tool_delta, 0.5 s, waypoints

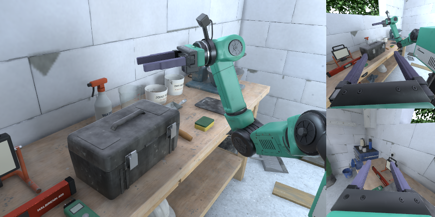R -41 148 549, -94 10 -32, -32 2 95, 57. L 50 230 59, -6 7 100, 100 -2 6, 80. Camera 600, 1 44 90, 100 -1 0

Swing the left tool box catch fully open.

R430520501499477466477
